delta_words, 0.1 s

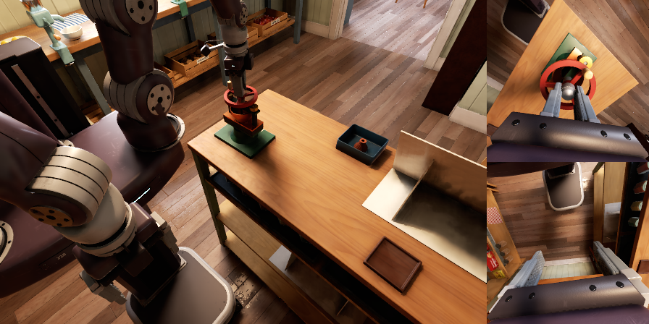R -190 428 160, 0 100 0, 66 0 75, 94. L -45 482 739, 1 100 0, 27 0 96, 26. Base. Camera 693, -5 75 66, 100 7 0

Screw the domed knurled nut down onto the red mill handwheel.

R right 0 L left 1 cw 29 close 26 B500500500
